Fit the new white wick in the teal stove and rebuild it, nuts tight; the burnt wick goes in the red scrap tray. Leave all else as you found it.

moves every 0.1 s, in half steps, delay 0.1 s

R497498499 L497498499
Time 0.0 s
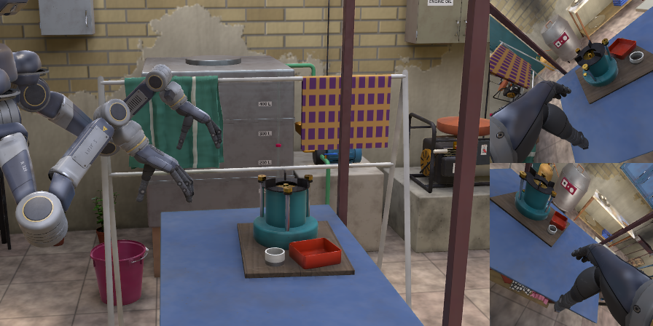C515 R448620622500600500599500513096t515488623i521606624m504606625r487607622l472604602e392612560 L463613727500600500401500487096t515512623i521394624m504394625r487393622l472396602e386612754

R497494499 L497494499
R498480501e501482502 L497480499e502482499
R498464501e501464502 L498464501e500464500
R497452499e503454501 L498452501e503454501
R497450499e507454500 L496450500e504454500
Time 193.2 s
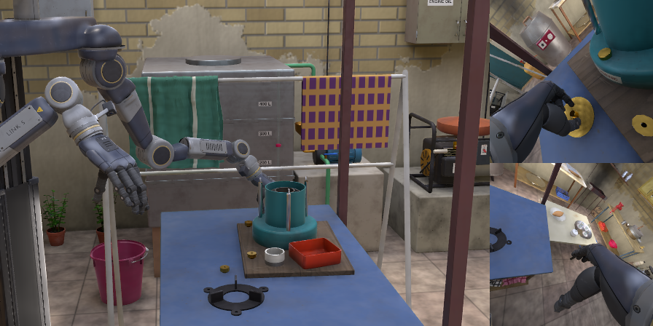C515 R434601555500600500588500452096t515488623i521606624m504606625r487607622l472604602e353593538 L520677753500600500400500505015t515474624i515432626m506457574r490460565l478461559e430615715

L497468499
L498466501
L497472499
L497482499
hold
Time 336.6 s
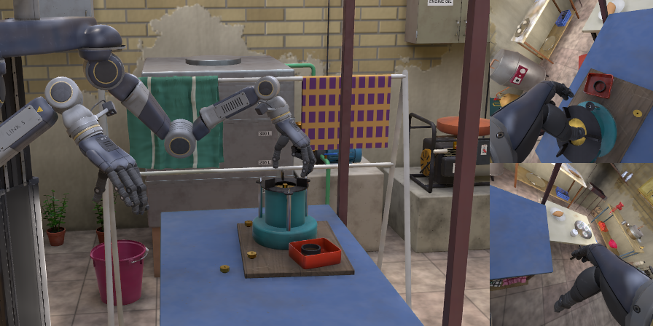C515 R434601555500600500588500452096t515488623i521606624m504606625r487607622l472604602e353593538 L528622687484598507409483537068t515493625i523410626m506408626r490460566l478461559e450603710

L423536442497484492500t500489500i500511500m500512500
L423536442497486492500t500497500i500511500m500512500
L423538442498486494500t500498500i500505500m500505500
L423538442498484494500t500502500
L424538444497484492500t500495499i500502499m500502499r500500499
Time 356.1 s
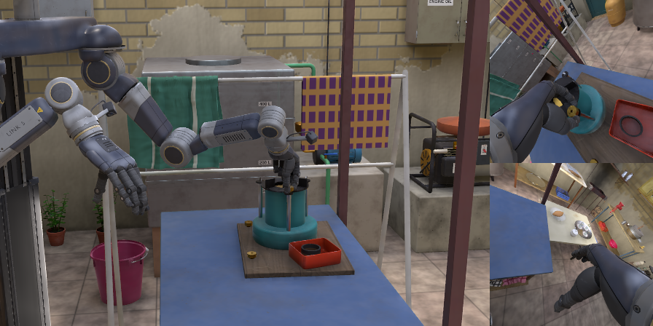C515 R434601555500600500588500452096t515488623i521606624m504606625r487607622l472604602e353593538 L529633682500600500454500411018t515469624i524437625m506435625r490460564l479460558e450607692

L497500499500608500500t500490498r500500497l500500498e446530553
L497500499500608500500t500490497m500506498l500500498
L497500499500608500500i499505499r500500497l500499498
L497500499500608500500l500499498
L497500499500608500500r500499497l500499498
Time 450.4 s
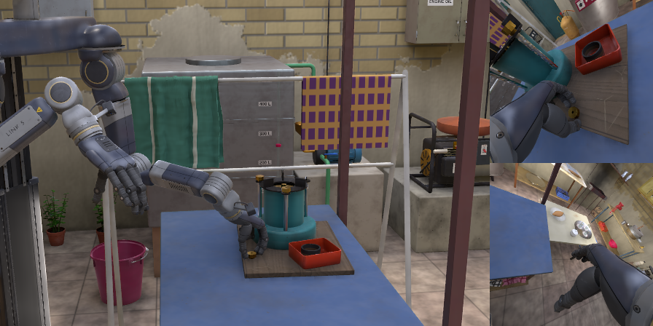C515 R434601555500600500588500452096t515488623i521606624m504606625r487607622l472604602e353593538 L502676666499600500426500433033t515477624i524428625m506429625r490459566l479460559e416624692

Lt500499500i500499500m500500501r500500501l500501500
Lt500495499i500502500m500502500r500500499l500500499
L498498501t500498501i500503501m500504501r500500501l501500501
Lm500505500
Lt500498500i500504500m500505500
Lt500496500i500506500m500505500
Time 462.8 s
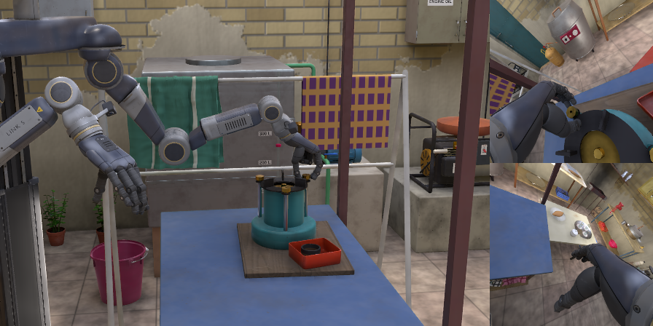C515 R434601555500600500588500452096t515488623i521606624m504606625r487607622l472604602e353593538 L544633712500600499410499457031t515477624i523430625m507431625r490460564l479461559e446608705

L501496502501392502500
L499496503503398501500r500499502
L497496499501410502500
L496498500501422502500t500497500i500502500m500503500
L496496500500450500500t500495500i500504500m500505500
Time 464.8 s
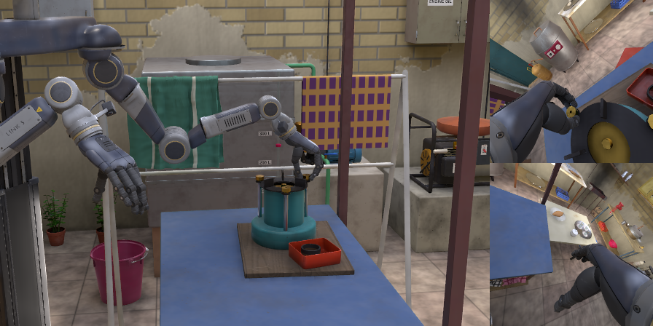C515 R434601555500600500588500452096t515488623i521606624m504606625r487607622l472604602e353593538 L544633712499600500400499503017t515469624i523438625m506435625r490460561l479460555e446608708

L499498503498604501500
L499498503499598498500m500504499r500499497l500499498
L501498502499586498500t500491498i500502500m500503500r500500498
L500498500497552499500t500497499i500501500m500501500r500501500l501500500
Lt499501500i500499500m500499500r500500502l500501501
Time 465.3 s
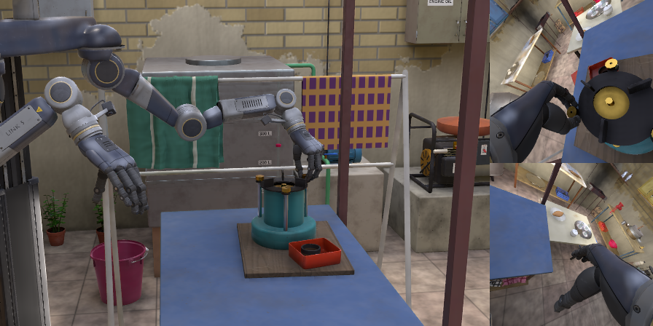C515 R434601555500600500588500452096t515488623i521606624m504606625r487607622l472604602e353593538 L544633713500600501439499579018t517470624i524438625m507436625r490459557l478459552e456593718

Lt499502500i500498500m500497500
Lt499502500i500496500m500496500l500500501
Lt499503500i500496500m500496500
Li500497500m500498500
L497498499
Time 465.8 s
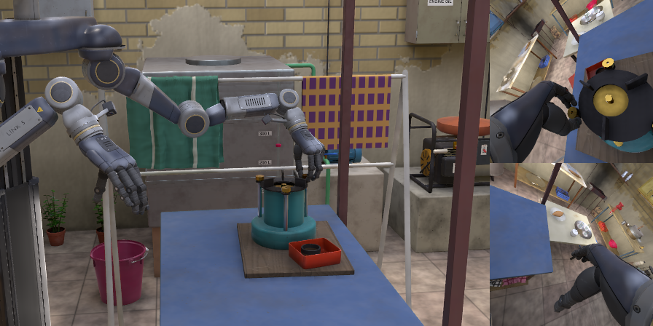C515 R434601555500600500588500452096t515488623i521606624m504606625r487607622l472604602e353593538 L544633713500600500441500581026t516474625i524434625m507432625r490459559l478460554e458590718

Lt499502500i500499500
Li500498500r500500502l501501502
Li500497500m500499500l501502503
hold
Lr500500502l500500502
Lr500500502l500500502
Lr500500502
Lr500500502l500500502
Lr500500502
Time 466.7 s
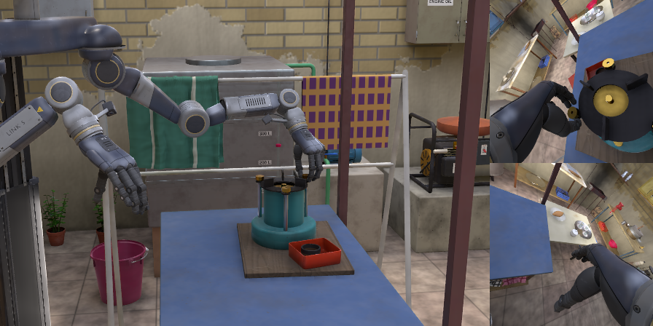C515 R434601555500600500588500452096t515488623i521606624m504606625r487607622l472604602e353593538 L544633713500600500441500581031t515476625i524430625m507431625r490459564l479462558e458590718

hold
Lr500501501l500499501
Lr500501501
hold
L494498499
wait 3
L497496499502464499500
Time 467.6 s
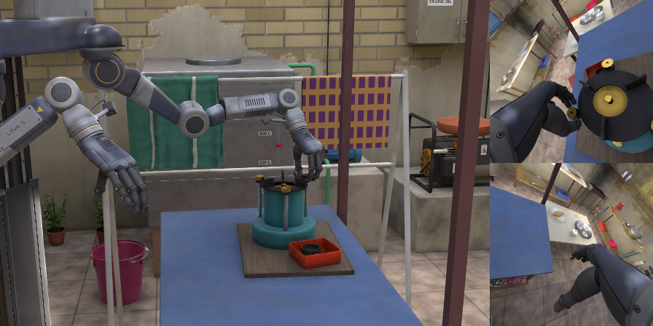C515 R434601555500600500588500452096t515488623i521606624m504606625r487607622l472604602e353593538 L544633713500600500441500581031t515476625i524430625m507431625r490460566l478461560e458590718

L497496499502428499500
L496498498500410500500
L499496498500400500500
L499498498500394500500
L499498498500392500500
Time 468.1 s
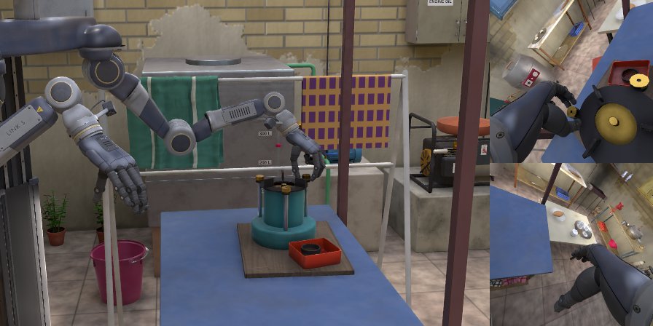C515 R434601555500600500588500452096t515488623i521606624m504606625r487607622l472604602e353593538 L544633713499600500404499529031t515476625i524430625m507430625r490460566l478461560e447605713

L501498497500392500500e504508465
L500498500500392500500
L499498503500392500500
L499498503501390502500
L500498500503396501500
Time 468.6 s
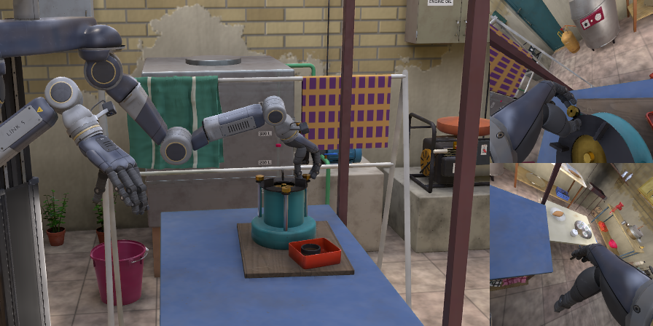C515 R434601555500600500588500452096t515488623i521606624m504606625r487607622l472604602e353593538 L544633713500600499425499434031t515476625i524430625m507430625r490460566l478461560e449606702

L499496498503408501500
L498498501501420502500t500497500i500502501m500502501
L497496502500448500500t500494500i500504501m500504501
L494496502500480500500i500505500m500505500
Lt499495500i500507500m500506500
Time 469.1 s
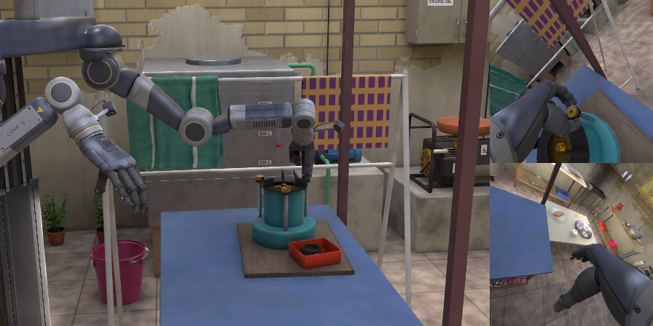C515 R434601555500600500588500452096t515488623i521606624m504606625r487607622l472604602e353593538 L545633713500600500494500400027t516474625i524432626m507432626r490460566l478461560e464590692

L497498499500502500500t499495500i500507500m500506500
Lt499500500i500506500m500501500
L497500499500504500500t500496498i500502498m499503498
L497500499498532501500t501491497i499503498m499505497r500499498l501500498
L496500498498566501500t501489497i499504498r500500497
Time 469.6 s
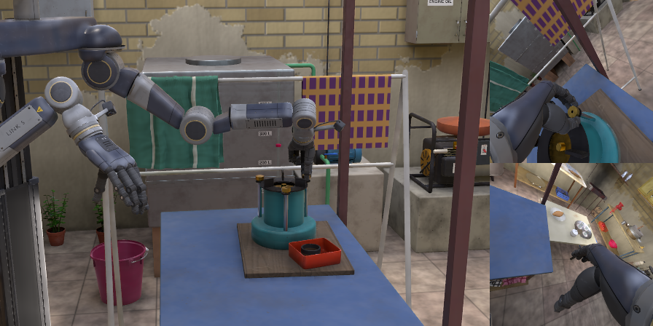C515 R434601555500600500588500452096t515488623i521606624m504606625r487607622l472604602e353593538 L545633713500600500494500400019t515471625i524438626m507435626r490460566l478461560e464590692

L496498498500586500500m500505498l501500497e442568539
L496498498499596498500t501490498i499505499m500506498r500500497
L497498499499604498500t501490497i499506498r500500497l501500497
L497498499500608500500r500500497
L496498498500608500500r500500497l500500498
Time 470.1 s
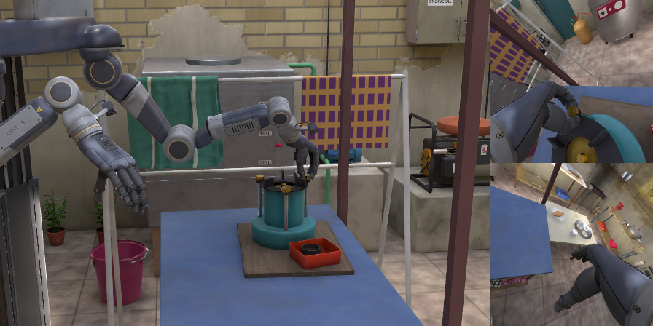C515 R434601555500600500588500452096t515488623i521606624m504606625r487607622l472604602e353593538 L544633713500600499424499435017t515469624i524437625m506436625r490460562l479461556e449606702

L496498498500608500500r500500497l500500498
L496498498500608500500
L496498498499608498500r500499498l500499498
L496498498499606498500
L497498499499600498500
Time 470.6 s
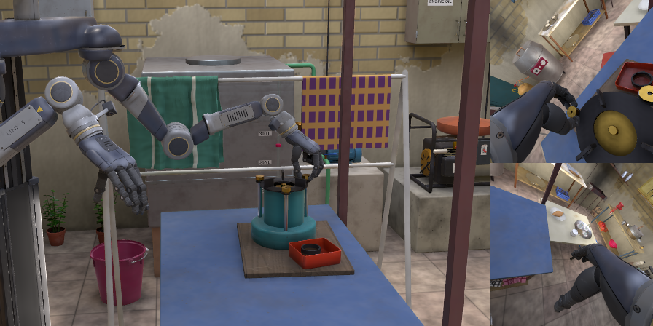C515 R434601555500600500588500452096t515488623i521606624m504606625r487607622l472604602e353593538 L544633713499600501405499531017t515470624i524438625m506436625r491460558l479460553e448604713

L497498499497590499500t501492498i499503499m500504498
L496496498499554498500t500497500i500501500m500501500
Lt499500500i500499500m500499500
L496498498t499501500i500498500m500497500
L496498498500492500500t500502499i500496500m500496500
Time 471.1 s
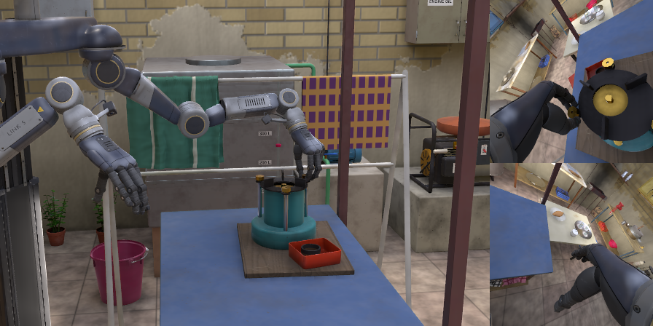C515 R434601555500600500588500452096t515488623i521606624m504606625r487607622l472604602e353593538 L544633713500600500441500581019t516472625i524438625m506436625r491459557l479460552e458591718

L497500499500462500500t500503499i500495500m500495500
L498500501500428500500t500504499i500495500m500496500r500500503l500502502
L497500499500408500500t500503500i500496500r500501504l500501505
L496498498500398500500r499499505e455554474
L498496497500394500500r499500505l500500503
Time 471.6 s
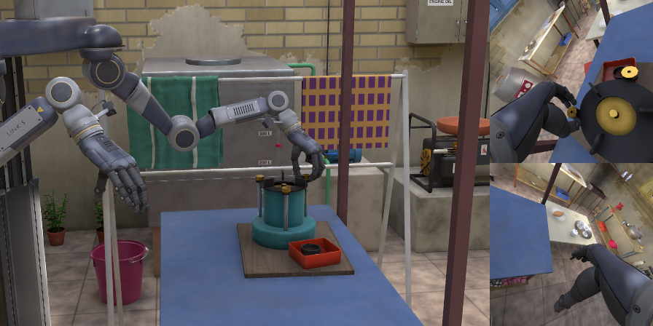C515 R434601555500600500588500452096t515488623i521606624m504606625r487607622l472604602e353593538 L544634713500600500411499545030t515476624i524432625m506430625r491460560l479461554e449602714

L499496498500392500500r500500504l500500502
L500500500500392500500r500501503
L500500500500392500500r500500502l501500502
L500498500501392502500
L499498503501392502500
